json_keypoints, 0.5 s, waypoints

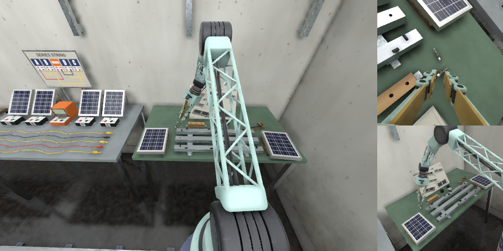R 827 -423 885, 18 38 -91, 98 3 21, 23. Base. Camera 45 156 1605, 59 -49 -64, -64 -77 0
{"arm": {"points": [804.7, -468.6, 993.4, 805.7, -423.7, 880.1, 848.1, -422.5, 889.2]}, "base": [0.0, 0.0, 0.000]}

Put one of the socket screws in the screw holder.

{"arm": {"points": [754.4, -507.4, 956.2, 791.3, -425.3, 874.0, 827.0, -449.8, 876.9]}, "base": [0.0, -0.1, 0.000]}
